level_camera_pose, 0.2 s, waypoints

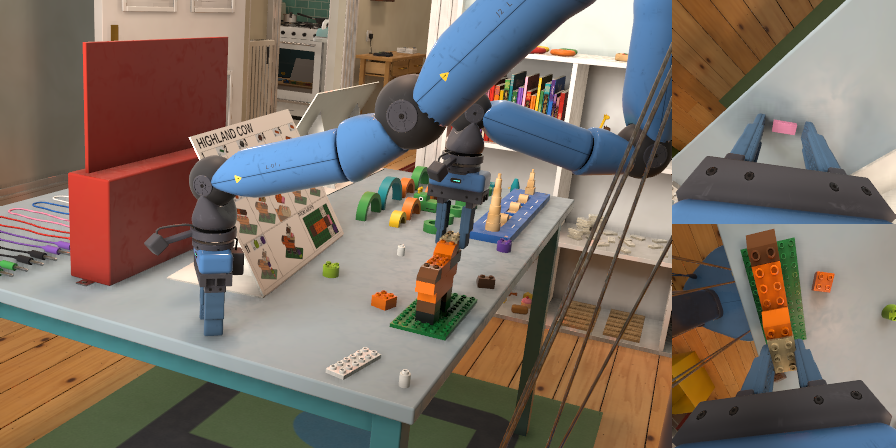R 231 398 1299, -1 100 0, -91 -1 42, 31. L -160 506 1133, 0 100 0, -26 0 97, 52. Base. Camera 520, 2 29 96, 100 -7 0
R558600575499600500409499542031 L460627533500600500474500597052 B500500500

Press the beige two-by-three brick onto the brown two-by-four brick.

R558600575500600500409500542000
